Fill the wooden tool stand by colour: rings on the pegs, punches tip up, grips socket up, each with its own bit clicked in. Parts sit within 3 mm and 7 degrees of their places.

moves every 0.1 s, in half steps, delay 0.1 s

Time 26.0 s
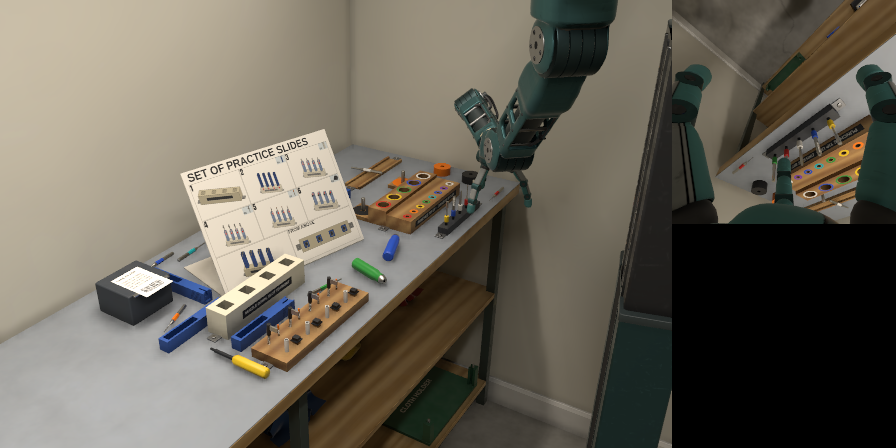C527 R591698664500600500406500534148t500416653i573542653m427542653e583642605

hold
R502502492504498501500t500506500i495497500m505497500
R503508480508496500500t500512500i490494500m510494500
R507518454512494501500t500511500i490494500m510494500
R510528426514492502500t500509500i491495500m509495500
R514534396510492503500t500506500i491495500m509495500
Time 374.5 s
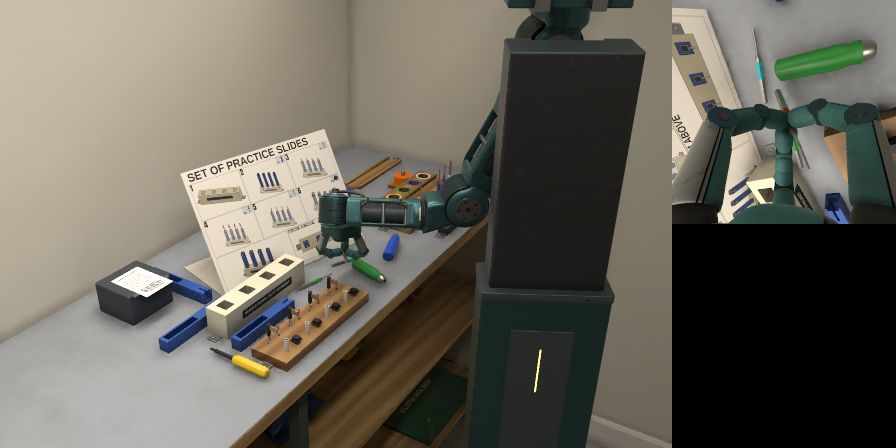C527 R498712625505592539488539409003t500497639i512507637m489506637e559664590

hold
Rt500508493i490495493m510495493
R499496502499502502500
R495480503496508513500
R493464504494518528500
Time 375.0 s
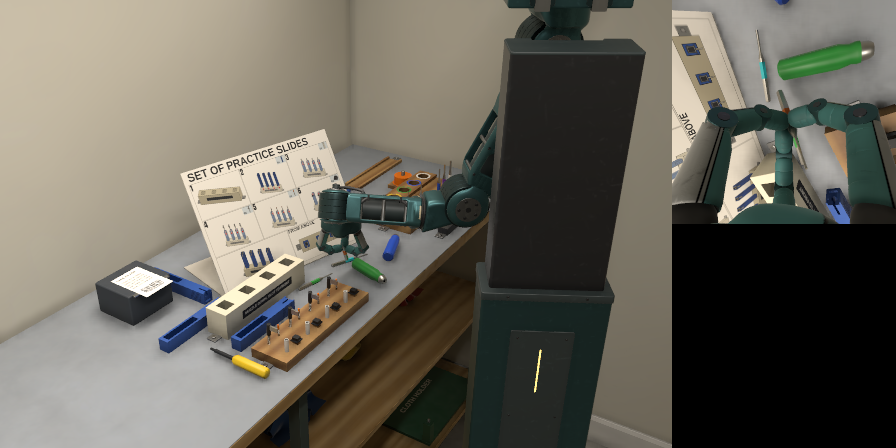C527 R498711625504592538486538409003t500497639i512507637m489506637e559664590

R487450509490530543500
R484442514487540553500
R480440521484546556500t500508494i489495492m511495492
R478442527484546556500
R469436537486542558500
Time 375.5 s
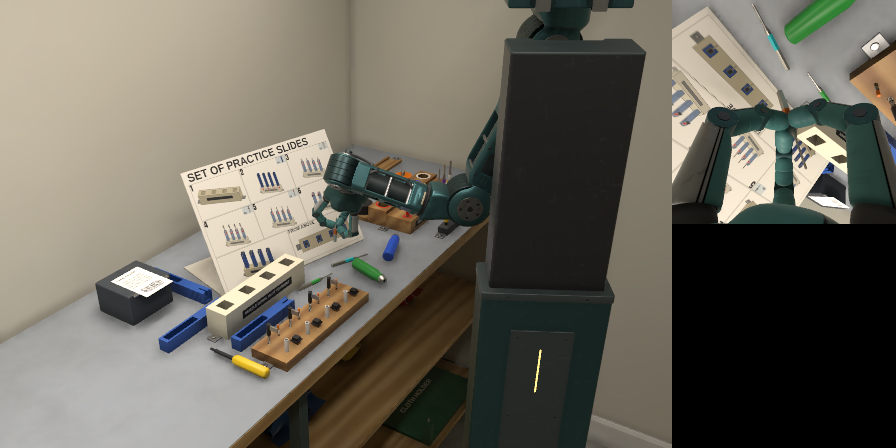C527 R493697628476592532447515417003t500497639i512507637m489506637e561665592

R461430543489540561500
R457424550491540562500i489495492m511495492
R462422556489540561500i489495492m511495492
R468420562489542561500t500507495i489495492m511495492
R476422564487542561500i489495492m511495492
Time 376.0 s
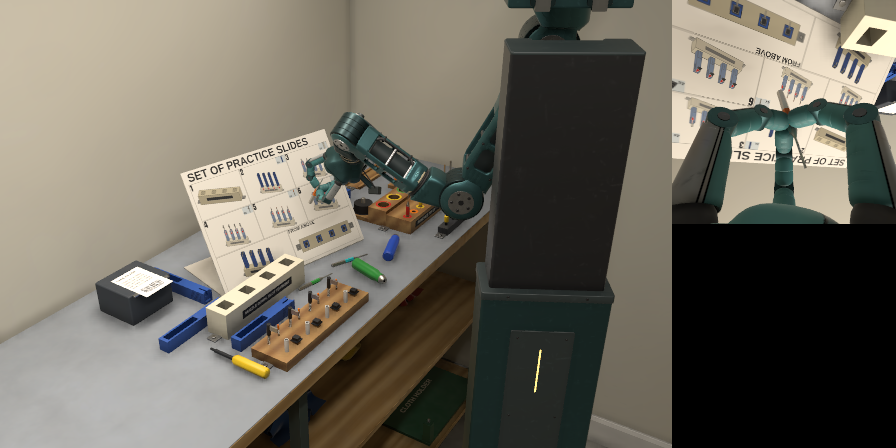C527 R483680639445575537425476439003t500497639i512507637m489506637e559664597

R483422568488544559500i489496492m511495492
R492424573486546558500i489496492m511495491
R502428575484548556500i488496491m512496491
R510434577484548556500i488496491m512496491
R520442578483548553500i488496491m512496491
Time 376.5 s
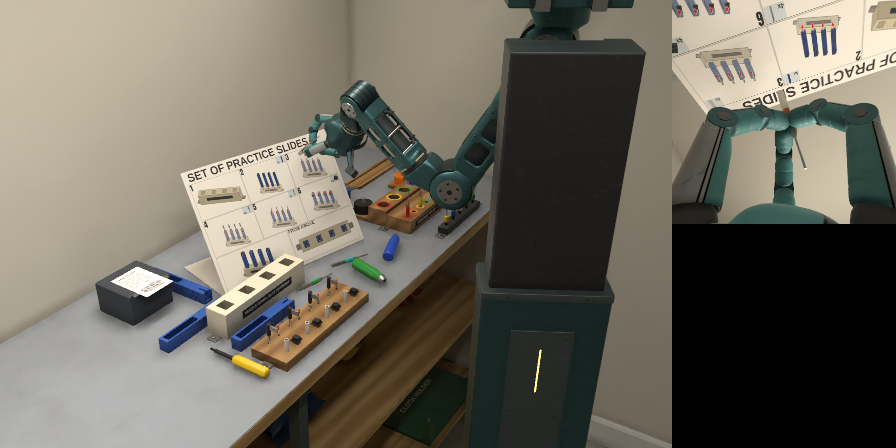C527 R480658660432545558434428478003t500497639i512507637m489506637e556661604

R528450580479550552500i488496491m512496491
R536460580476552549500i488496491m512496491
R543472578475552547500t500506496i488496492m512496491
R549486576473554544500i488496491m512496491
R557498572472554542500i488496491m512496491
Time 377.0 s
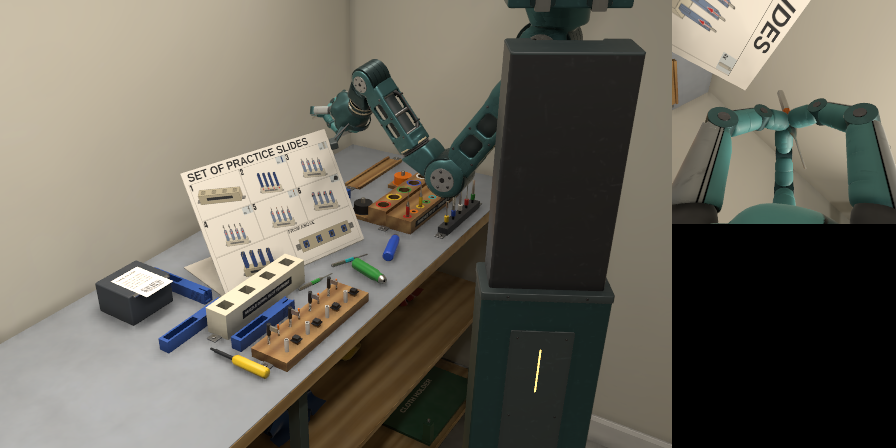C527 R488647681447531579471406517003t500497639i512507637m489506637e555659613

R562512567468556539500i488496491m512496491
R568524560467556537500i488496491m512496491
R572538553464558532500i488496491m512496491
R575550546461558529500i488496491m512496490
R575558535460558526500i488496491m513496490
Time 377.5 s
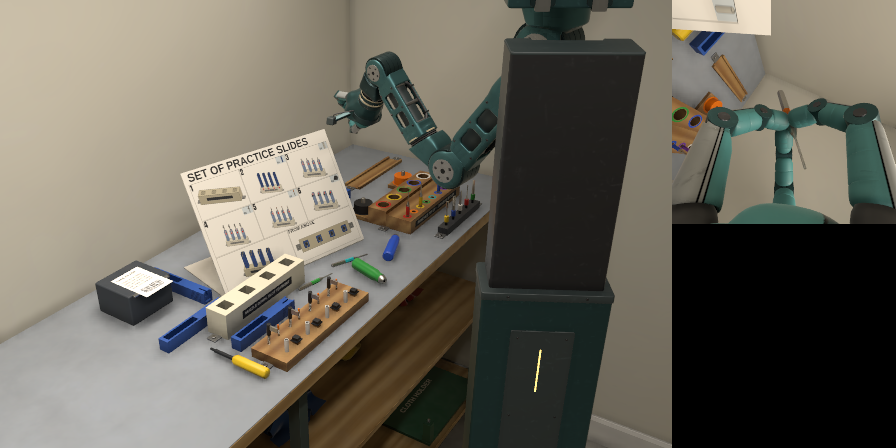C527 R506653697478543588518414547003t500497639i512507637m489506637e558658621

R576568525458558524500i488496491m513496490
R577574515457558519500i488496491m513496490
R575578506456556517500i488496491m513496490
R572582493455556512500i487496491m513496490
R571584484452556509500i487496490m513496490
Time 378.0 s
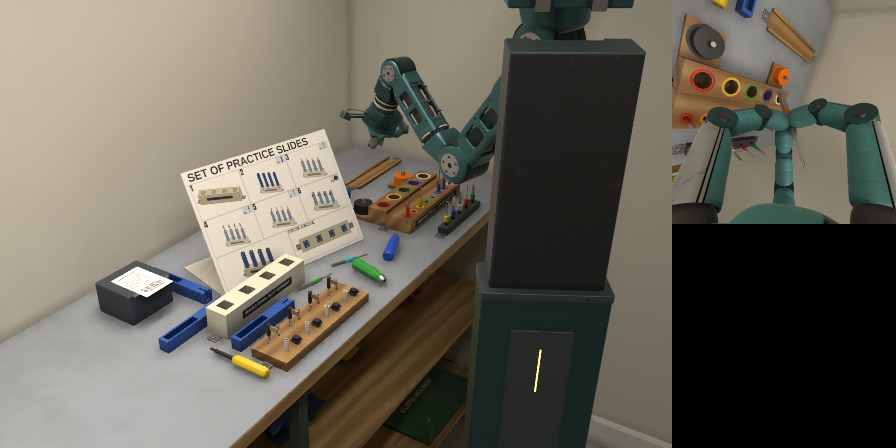C527 R524670701506569572555438555003t500497639i512507637m489506637e564658627

R567582475450556507500i487496490m513496490
R562580470451556505500i487496490m513496490
R550582468451556505500i487496490m513496490
R539582473455556506500i487496490m513496490
R521574485467548507500i487496490m513496490
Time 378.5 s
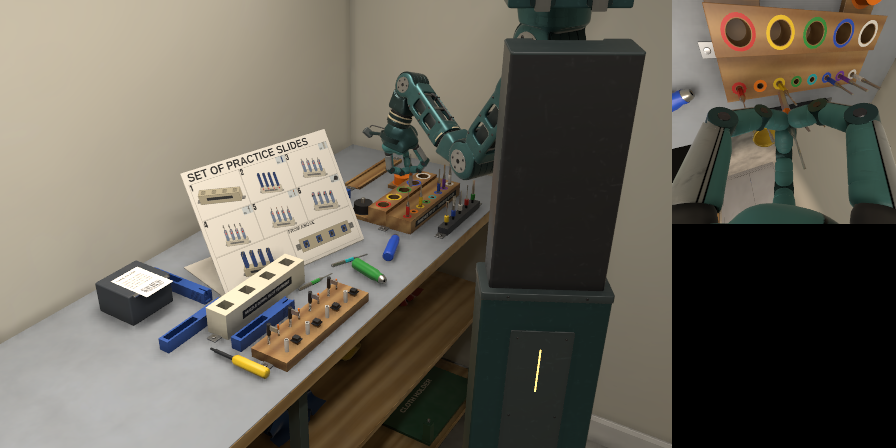C527 R542695693527594522586466538003t500497639i512507637m489506637e571658632

R505562495479536507500i487496490m513496490
R498536499491518504500i487496490m513496490
R498512499498506501500i487496490m513496490
Ri487496490m513496490
R500498500i487496490m513496490
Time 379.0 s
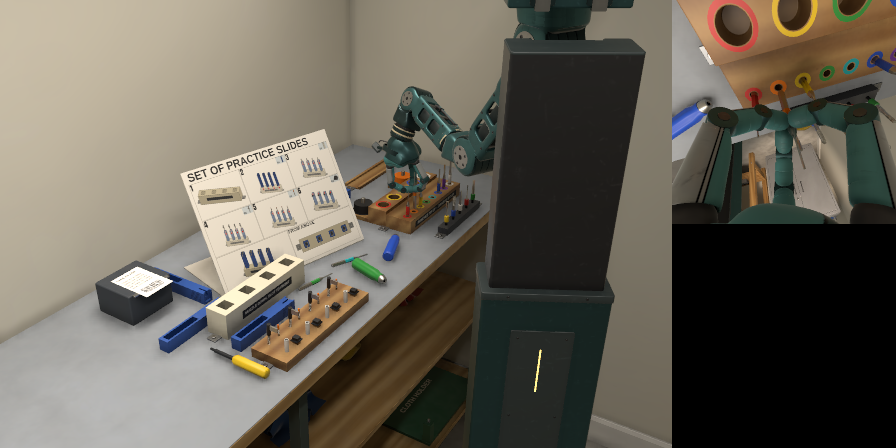C527 R544705691527596503594473523003t500497639i512507637m489506637e573657634

Ri487496490m513496490
Ri487496490m513496490
Ri487496490m513496490
R499498502i487496490m513496490
Ri487496490m513496490
Ri487496490m513496490
Ri487496490m513496490
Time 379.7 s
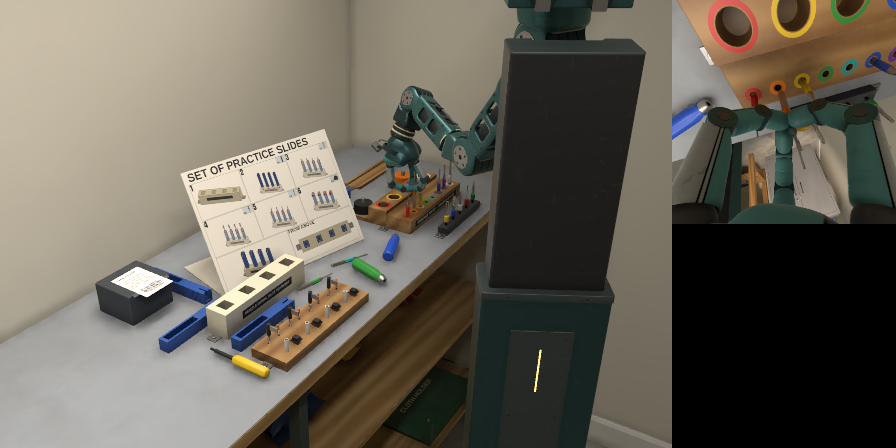C527 R544705691527596503594473523003t500497639i512507637m489506637e573657634

Ri487496490m513496490
R500502500499498502500i487496490m513496490
R502506499498492506500i487496490m513496490
R503510497498490508500i487496490m513496490
R502512499i487496490m513496490
R500512500i487496490m513496490
R500512500i487496490m513496490
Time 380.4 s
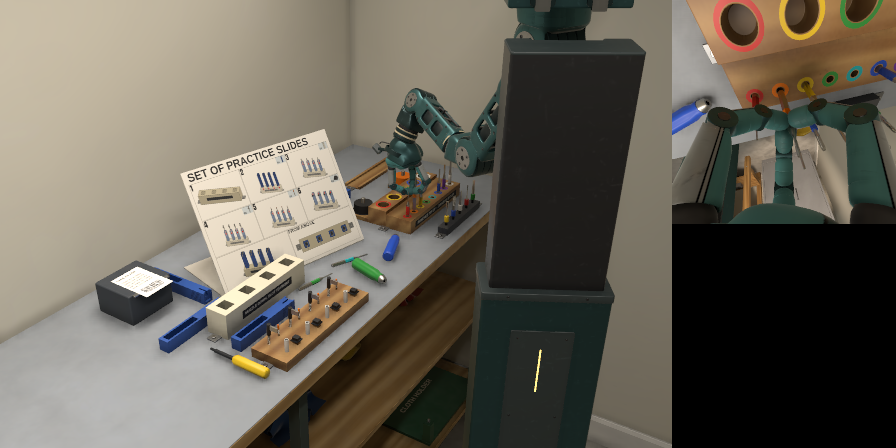C527 R544707691523597504593477528003t500497639i512507637m489506637e574657634

R500512500i487496490m513496490
R500512500i487496490m513496490
R500512500i487496490m513496490
R500512500i487496490m513496490
R501512498i487496490m513496490
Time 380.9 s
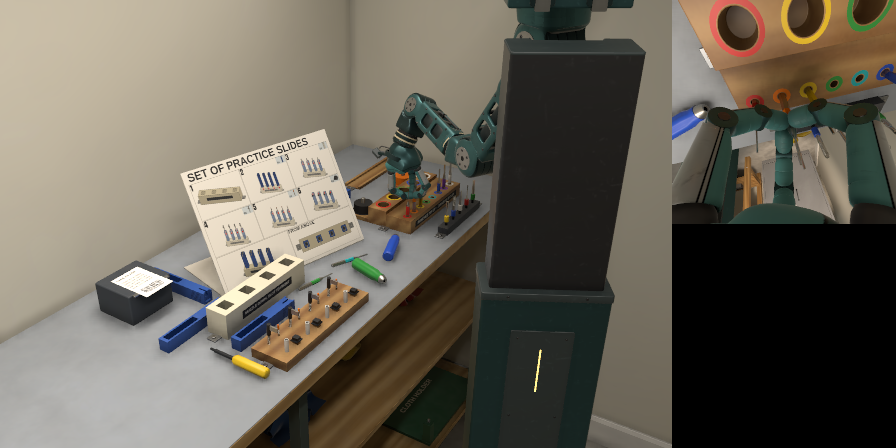C527 R544710691523597504593477528003t500497639i512507637m489506637e574657634

R501512498i487496490m513496490
R500512500i487496490m513496490
R500510500i487496490m513496490
R500510500i487496490m513496490
R500512500i487496490m513496490
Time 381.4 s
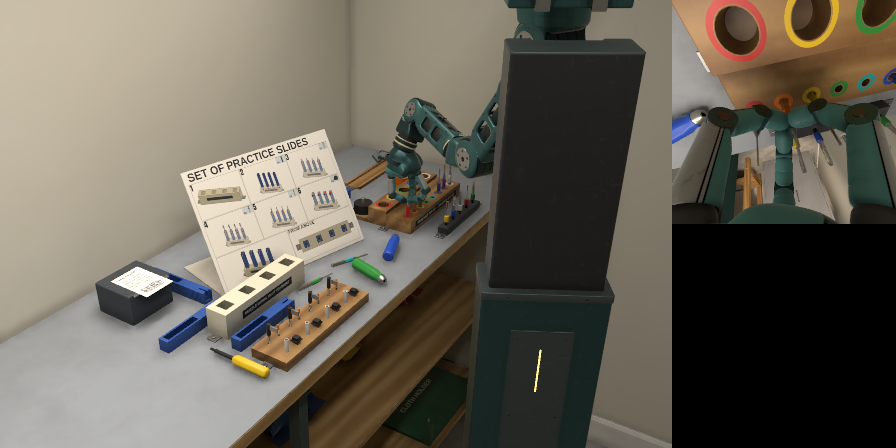C527 R544713691523597504593477528003t500497639i512507637m489506637e574658633

R500512500i487496490m513496490
R500510500i487496490m513496490
R500508500i487496490m513496490
Ri487496490m513496490
Ri487496490m513496490
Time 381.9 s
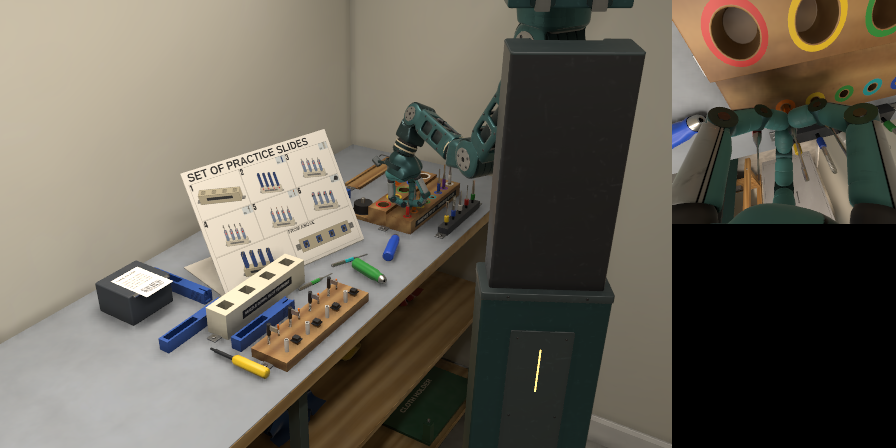C527 R544716691523597504593477528003t500497639i512507637m489506637e574658633

Ri487496490m513496490
Rt500504497i490497492m511497492
Rt500502499i496499497m504499497
Rt500499500i501500500m499500500
hold
Rt500498500i502501500m498501500
Rt500497500i503501500m498501500
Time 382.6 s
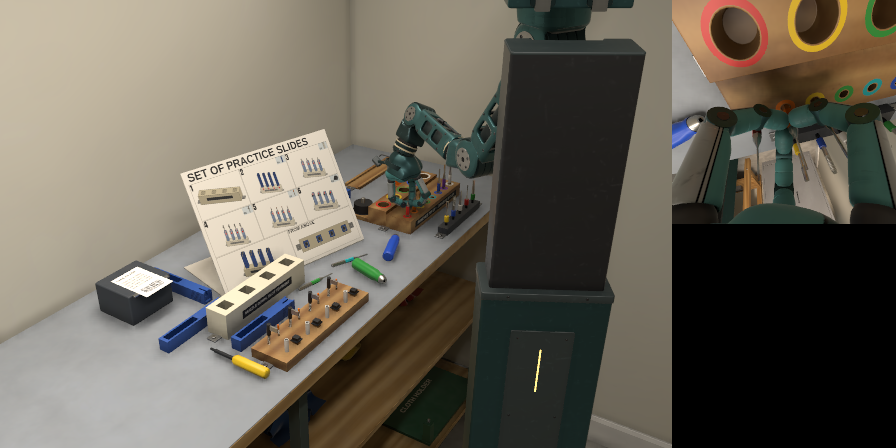C527 R544716691523597504593477528005t500496639i513507637m488507637e574658633

Rt500494499i505503500m495503500
Rt500486498i508505500m492505500
Ri505503500m495503500
Ri502501500m498501500
Rt500498499i498499500m502499500
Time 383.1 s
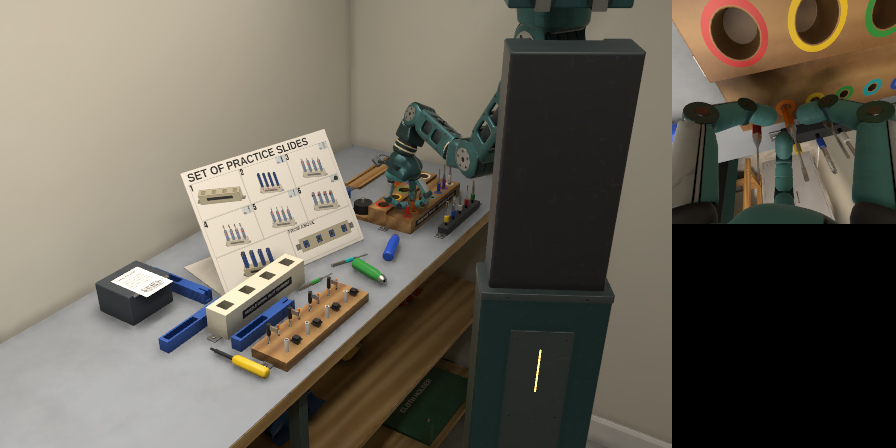C527 R544716691523597504593477528025t500482637i520511637m481511637e574658633

Ri497498500m503498500
Ri497498500
hold
hold
R500488500t500499500i501500500m499501500
R500474500
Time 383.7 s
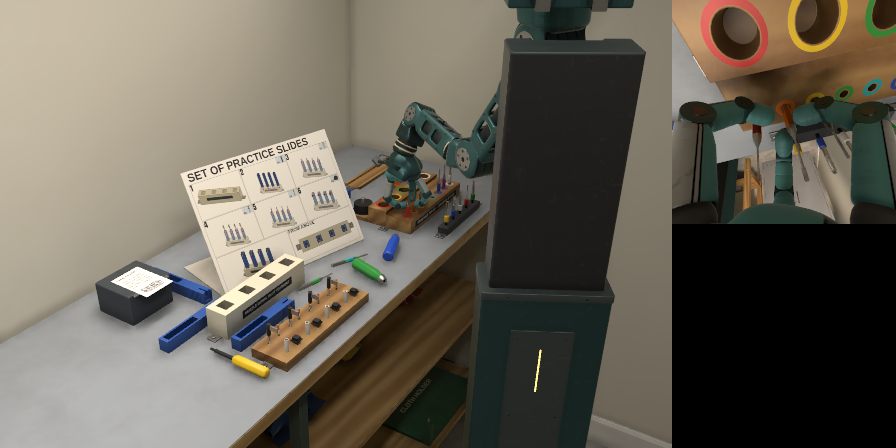C527 R544716691523597504593477528020t500481637i516509636m484509637e574658633

R500458500
R500448500
R500434500
R492430498500498500500
R453442481502484509500
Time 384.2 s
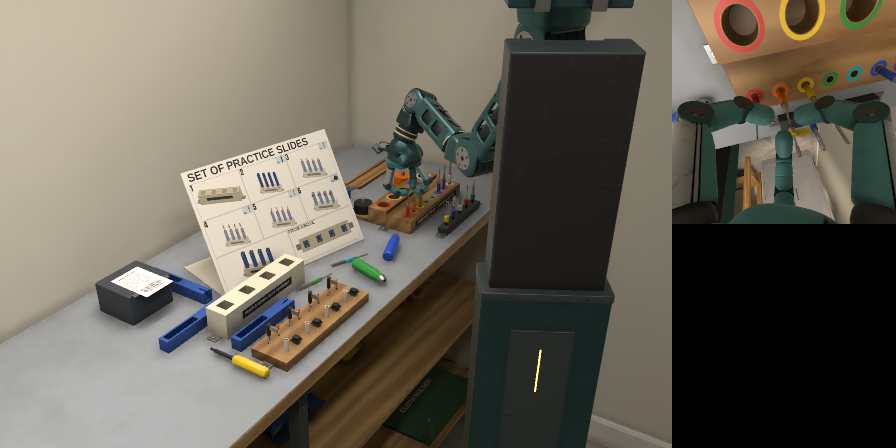C527 R544705691523597504593477528023t500480637i517510637m483510637e574657634

R409462460502468517500
R386484441500460523500
R384498432497462526500
R389508421495466526500
R397514415493470525500
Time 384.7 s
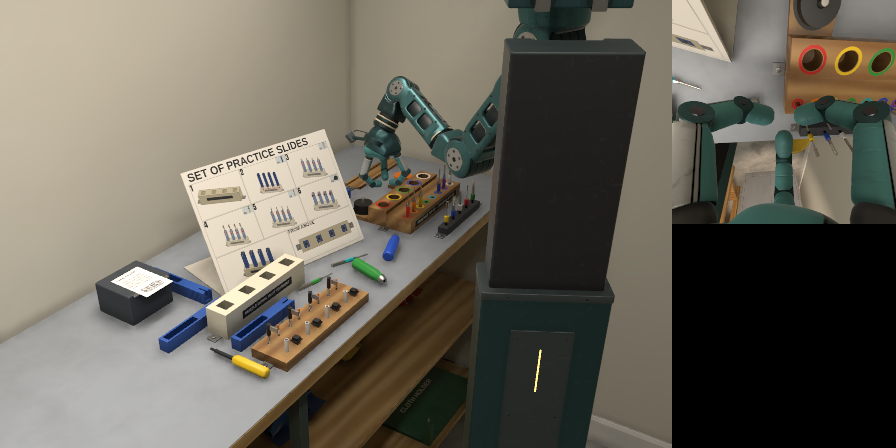C527 R525696682509599508587488547023t500480637i517510637m483510637e568657631

R403518409491474526500
R408522404487476525500
R416526398485478525500
R424532394483482522500
R433538390482486520500
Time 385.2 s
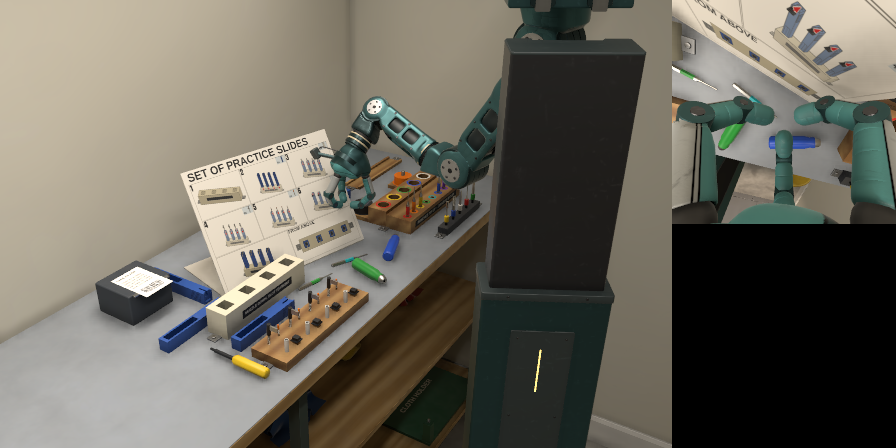C527 R497701656484599498572513569023t500480637i517510637m483510637e563659623

R440542388481488517500
R451550385477492514500
R462554390475496510500
R478556409477500502500
R489550437482502497500
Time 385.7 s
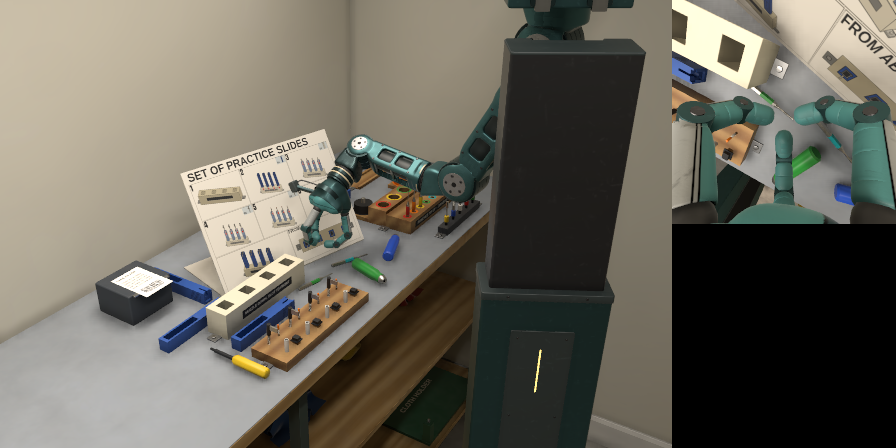C527 R482712627472594479562534570023t500480637i517510637m483510637e562662613

R496532468
R501512490
hold
hold
R500500500498502501500
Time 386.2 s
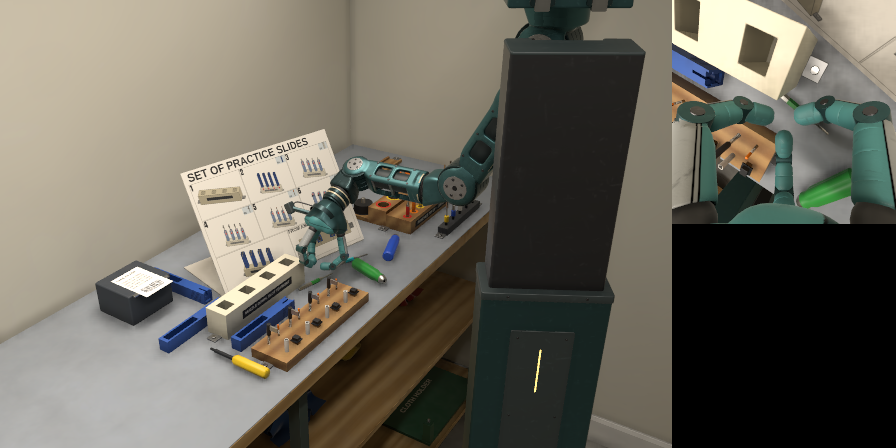C527 R480719618473592472563539567023t500480637i517510637m483510637e562663611

R500504500495508505500
R501510502491514510500
R503512503493512509500
R501512502
R500512500
